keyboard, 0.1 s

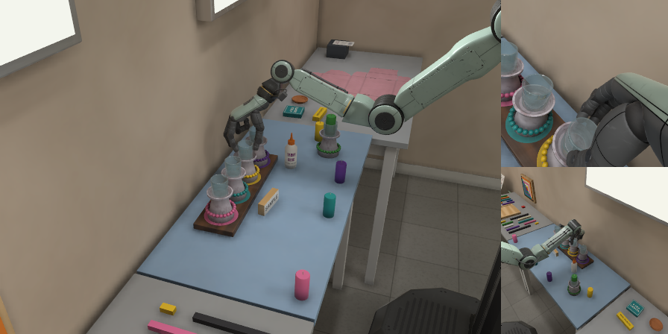R -23 738 1339, 1 98 -21, -100 0 -5, 43, tips 19 24 149, 31 86 150, 8 86 150, -13 51 67. Base. Camera 1699, 0 52 85, 100 1 0

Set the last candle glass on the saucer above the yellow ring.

> thumb 0 -1 0 middle 0 1 0
